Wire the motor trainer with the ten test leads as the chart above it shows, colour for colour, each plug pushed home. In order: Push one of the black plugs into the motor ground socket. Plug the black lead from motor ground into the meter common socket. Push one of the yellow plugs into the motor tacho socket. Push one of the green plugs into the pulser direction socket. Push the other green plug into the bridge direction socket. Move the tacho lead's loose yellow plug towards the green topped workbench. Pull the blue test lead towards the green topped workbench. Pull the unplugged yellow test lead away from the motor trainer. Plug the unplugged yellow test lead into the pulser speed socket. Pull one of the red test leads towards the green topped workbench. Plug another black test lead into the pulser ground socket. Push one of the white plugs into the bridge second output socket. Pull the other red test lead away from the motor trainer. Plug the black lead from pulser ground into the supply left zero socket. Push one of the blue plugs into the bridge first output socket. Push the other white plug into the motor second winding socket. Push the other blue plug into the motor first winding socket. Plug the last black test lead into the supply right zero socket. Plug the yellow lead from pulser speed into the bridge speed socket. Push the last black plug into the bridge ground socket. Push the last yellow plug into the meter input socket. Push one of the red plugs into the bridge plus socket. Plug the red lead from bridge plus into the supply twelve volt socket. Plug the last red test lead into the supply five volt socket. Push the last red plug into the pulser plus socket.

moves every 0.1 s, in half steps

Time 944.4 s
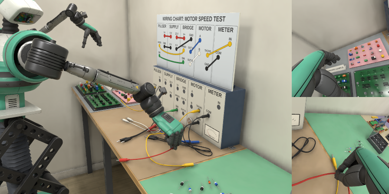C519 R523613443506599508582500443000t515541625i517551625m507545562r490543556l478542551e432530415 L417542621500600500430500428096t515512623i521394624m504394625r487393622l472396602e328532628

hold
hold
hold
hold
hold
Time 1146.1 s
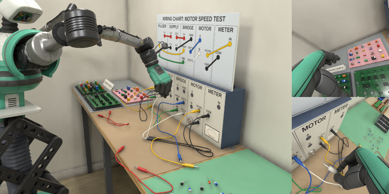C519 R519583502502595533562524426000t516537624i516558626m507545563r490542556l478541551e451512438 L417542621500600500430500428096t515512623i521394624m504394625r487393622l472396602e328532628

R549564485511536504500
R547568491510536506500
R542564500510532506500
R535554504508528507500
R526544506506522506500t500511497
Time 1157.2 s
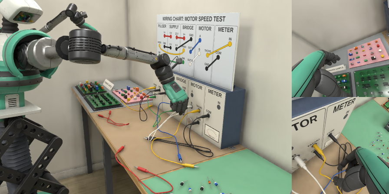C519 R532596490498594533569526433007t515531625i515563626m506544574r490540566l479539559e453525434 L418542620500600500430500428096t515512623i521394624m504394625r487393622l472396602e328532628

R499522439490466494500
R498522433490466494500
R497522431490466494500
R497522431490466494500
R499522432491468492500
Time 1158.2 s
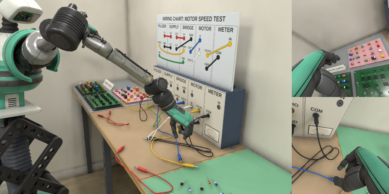C519 R531608454496599514599506485007t515531625i515563626m506544574r490540566l479539559e443511429 L417542621500600500430500428096t515512623i521394624m504394625r487393622l472396602e328532628

R497520435494468490500
R498522441496470491500
R499532460497480493500
R499540478
R498532492
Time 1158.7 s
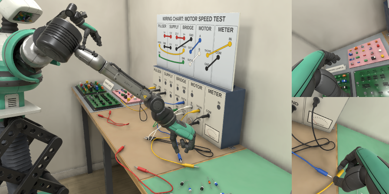C519 R530616441500599511600499505007t515531625i515563626m506544574r490540566l479539559e440519423 L417542620500600500430500428096t515512623i521394624m504394625r487393622l472396602e328532628

R499512497
hold
hold
hold
hold
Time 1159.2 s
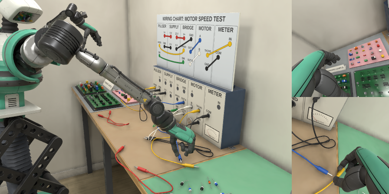C519 R530617441500599510600499504007t515531625i515563626m506544574r490540566l479539559e440520423 L417542621500600500430500428096t515512623i521394624m504394625r487393622l472396602e328532628

R500504516500502500500
R498508534
R496514546500502500500
R497516547e524492526
R497526536e515514509
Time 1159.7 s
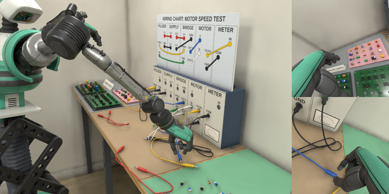C519 R530620449500600510600499504007t515531625i515563626m506544574r490540566l479539559e445517428 L417542621500600500430500428096t515512623i521394624m504394625r487393622l472396602e328532628

R499530521
R500526507501502498500
R499522502
R500512500
hold
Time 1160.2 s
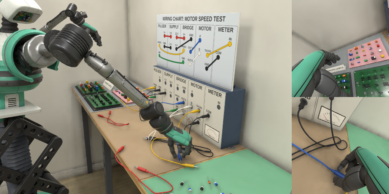C519 R530625452501599511600499503008t515530625i515563625m506544574r490540566l479539559e446522427 L417542620500600500430500428096t515512623i521394624m504394625r487393622l472396602e328532628

hold
hold
Rt500503500i500497500
Rt500506500i500495500
hold
Rt501507500i501494500
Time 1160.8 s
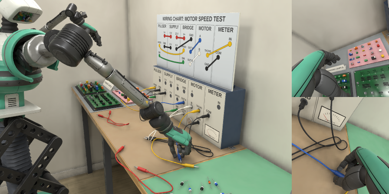C519 R530625452501599510600499503004t514532625i516559626m506544574r490540566l479539559e446522427 L417542621500600500430500428096t515512623i521394624m504394625r487393622l472396602e328532628

R501504498t501508499i501494500
Rt501509499i501494500
Rt500506498i500497499
Rt501510497i501492497m500500499r500500499l500500499
Rt501512496i502489496m500500497r500500497l500500497
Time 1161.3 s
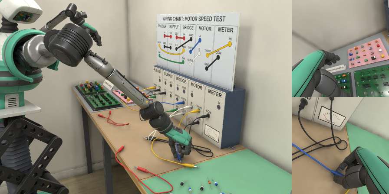C519 R530625452501599510600499503001t515534625i516556626m506544574r490540566l479539559e446522427 L417542621500600500430500428096t515512623i521394624m504394625r487393622l472396602e328532628

Ri502490496
Rm500500497r500500497
Rm500500497r500500497l501501498
hold
Ri501491497m500500497r500500497l501501498
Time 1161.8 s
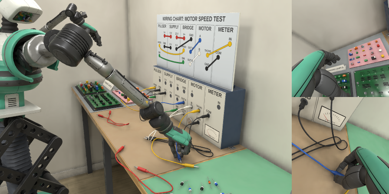C519 R530625452501599510600499503000t515534625i516556626m506544569r490540561l479540555e446522427 L417542621500600500430500428096t515512623i521394624m504394625r487393622l472396602e328532628

hold
Rm500500497r500501497l500500498
hold
Rm500500497l500501498
R501502498
Rm500501498r499501499l500501499
R501500498
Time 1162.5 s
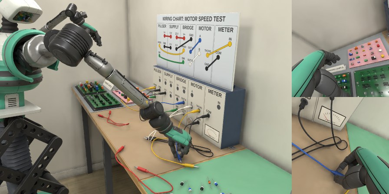C519 R530625452501599510600499503001t515535625i516556626m506544565r490541558l479541552e446522427 L417542621500600500430500428096t515512623i521394624m504394625r487393622l472396602e328532628

R501498498
R501496498
R501492498
R501486498
R500480500
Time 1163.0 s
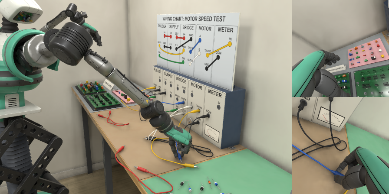C519 R530624451501599510600499503001t515535625i516556626m506545564r490542557l478541552e445521427 L418542621500600500430500428096t515512623i521394624m504394625r487393622l472396602e328532628

R492476502
R481474505499504502500
R469482509499516502500
R457492514500528500500
R454498515500536500500
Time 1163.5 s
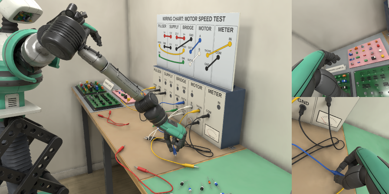C519 R524620453501599510600499492001t515535625i516556626m506545564r490542557l478541552e441517424 L417542621500600500430500428096t515512623i521394624m504394625r487393622l472396602e328532628

R452498513500538500500
R452500513500538500500
R452500513500538500500
R452500513500538500500
R451500512499538502500
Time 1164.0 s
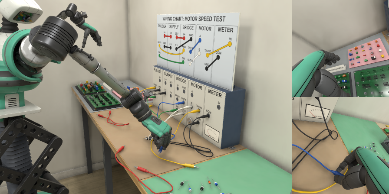C519 R514620456505599509593499463001t515535625i516556626m506545564r490542557l478541552e437517421 L417542621500600500430500428096t515512623i521394624m504394625r487393622l472396602e328532628

R451500512500538500500
R451500512500538500500
R452502511499536502500
R455504513501534503500
R464516509502524501500
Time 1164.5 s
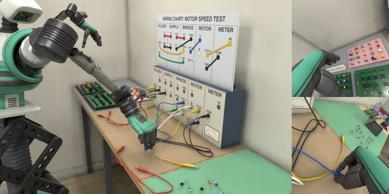C519 R500620459508599507574499432001t515535625i516556626m506545564r490542557l478541552e437519421 L417542621500600500430500428096t515512623i521394624m504394625r487393622l472396602e328532628

R475528506500514500500
R486532503499506502500
R496526502
R500516500
hold
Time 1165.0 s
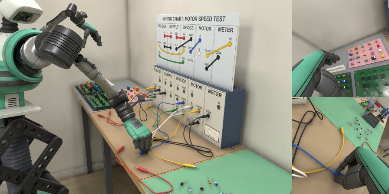C519 R497626460508599507569499428001t514535625i516556626m506545564r490542557l478541552e440523422 L417542621500600500430500428096t515512623i521394624m504394625r487393622l472396602e328532628

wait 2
Rt501508498i501492498r500501499
Rt500503499i500497499r500501500
Rt500499500i500501500r500499500
Rt500499500i500502500r500499500
Rt500498500i500502500
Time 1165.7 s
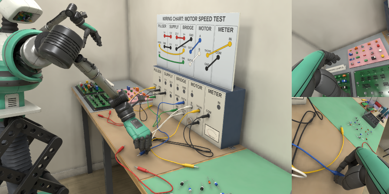C519 R497626460508599507569499428002t514534625i516557626m506545564r490541557l478541552e440523422 L417542621500600500430500428096t515512623i521394624m504394625r487393622l472396602e328532628

Rt500497500i499503500
Rt500494500i499507500m500500502r500500501l500499501
Ri499507500m500498504r500500502l500499504
Rt501495500i499507500m500499503r500499506l500499503
Rt501496500i499505500m500498505r500499504l501498503
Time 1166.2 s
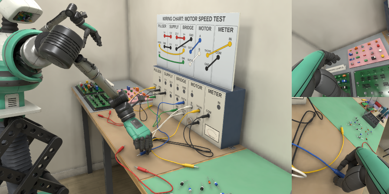C519 R497626460508599507569499428008t515530624i515563625m506544567r490540561l478540555e440523422 L417542621500600500430500428096t515512623i521394624m504394625r487393622l472396602e328532628

Ri499504500m500499504l501498503
R498500499m500498504r500500502
R498498499t500501500i500501500m500501504r500500504l500500503
R500490500t500507499i501495499m500501502r500500502l500501501
R500480500t500509498i501492498m500501498r500501498l501501498
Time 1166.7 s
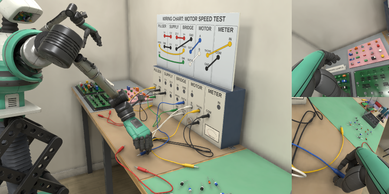C519 R497625460508599507569499428005t515532624i516563625m506543573r490540565l478539558e440522422 L417542621500600500430500428096t515512623i521394624m504394625r487393622l472396602e328532628

R500466500m500500497r500500497
R500460500t500497501i499502501m500500502r500500502l500500502
R500470500t500498501i500503501l500500503
Rt500502500i500498500m500501500r500501500l500500501
Rt500497501i500501501m500501501r500500501l500500501
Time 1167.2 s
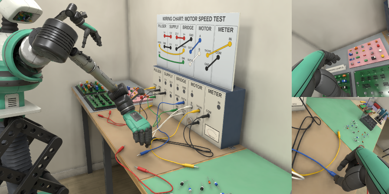C519 R497619460508599507569499428001t515535624i516560624m507544572r490541564l479539558e437519421 L417542621500600500430500428096t515512623i521394624m504394625r487393622l472396602e328532628

hold
Re498508496
Rt500498500e492516490
R500498500e488526486
Re485530482
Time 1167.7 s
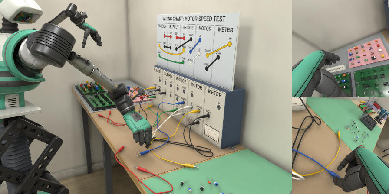C519 R497619460508599507569500428007t515531624i516562626m507544574r490540566l478539560e436521419 L417542621500600500430500428096t515512623i521394624m504394625r487393622l472396602e328532628

R502498501e485530482
Re488530486
R500500500498500499500e488532488
R502498501e487530487
Re485530486
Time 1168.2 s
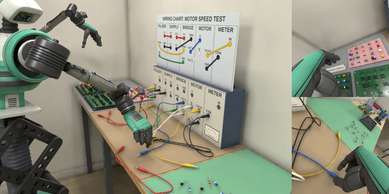C519 R497619460508599507569499428007t515531624i516562626m507544574r490540566l478539560e432529415 L417542621500600500430500428096t515512623i521394624m504394625r487393622l472396602e328532628

Re486532489
R500498500e484534488
R501498498e480534486
R501496498e481534489
Re484536492
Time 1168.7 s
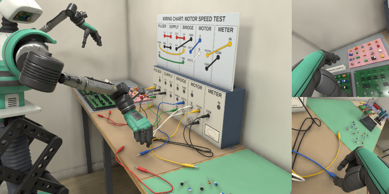C519 R497619460508599507569500427007t515531624i516562626m507544574r490540566l478539560e428538413 L417542621500600500430500428096t515512623i521394624m504394625r487393622l472396602e328532628

hold
Re492518498
hold
hold
R500498500501500498500
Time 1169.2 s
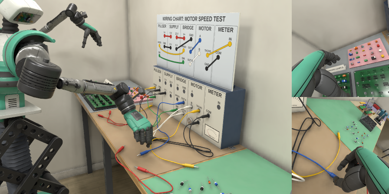C519 R497619460508599507569500427007t515531624i516562626m507544574r490540566l478539560e426542412 L417542621500600500430500428096t515512623i521394624m504394625r487393622l472396602e328532628

hold
R502492504500494500500
R506484506500486500500
R508482507500476500500
R505490503500464500500
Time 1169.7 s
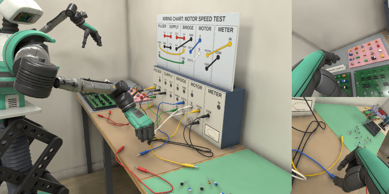C519 R498616461507599508577499436007t515531624i516562626m507544574r490540566l478539560e424541411 L417542621500600500430500428096t515512623i521394624m504394625r487393622l472396602e328532628

R503494502500454500500
R502496501500448500500
R503496502501444498500
R503496502501444498500e463484487
R503498502502444501500
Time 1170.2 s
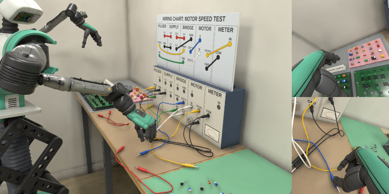C519 R499615462503599510598499478007t515531624i516562626m507544574r490540566l478539560e416538408 L417542621500600500430500428096t515512623i521394624m504394625r487393622l472396602e328532628

R503498502502444501500
R502500501502442501500
R502496504500442500500e502464504
R502496504500444500500
R502496504502446501500e522464511
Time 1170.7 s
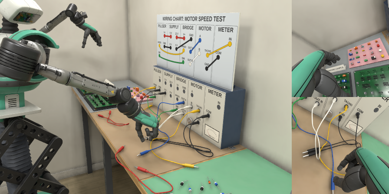C519 R499615462497599510596500528007t515531624i516562626m507544574r490540566l478539560e415529408 L417542621500600500430500428096t515512623i521394624m504394625r487393622l472396602e328532628

R505496503502446501500
R506496501501446498500
R505498503501446498500
R504496505500444500500
R503496507500442500500
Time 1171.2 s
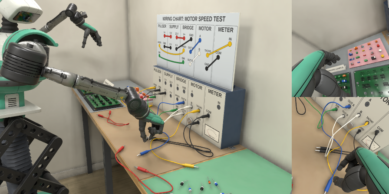C519 R501614463493599508573500568007t515531624i516562626m507544574r490540566l478539560e419532409 L417542620500600500430500428096t515512623i521394624m504394625r487393622l472396602e328532628

R504498505500442500500
R502500504500442500500
R502500504500442500500
R503502502501442498500
R502504501500444500500
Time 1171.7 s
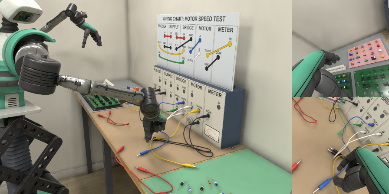C519 R501615464490599504531500595007t515531624i516562626m507544574r490540566l478539560e427540412 L417542621500600500430500428096t515512623i521394624m504394625r487393622l472396602e328532628

R502504501500444500500
R500504500500442500500
R502504501500442500500
R500506500500444500500
R499506502500444500500
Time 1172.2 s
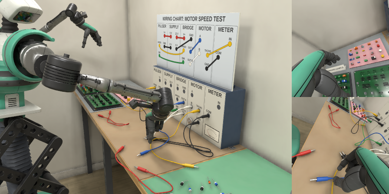C519 R501616464490599499486499599007t515531624i516562626m507544574r490540566l478539560e439540420 L417542621500600500430500428096t515512623i521394624m504394625r487393622l472396602e328532628

R500504500500444500500
R500504500499444502500
R500506500497448501500
R499506502498454499500
R499506502500462500500
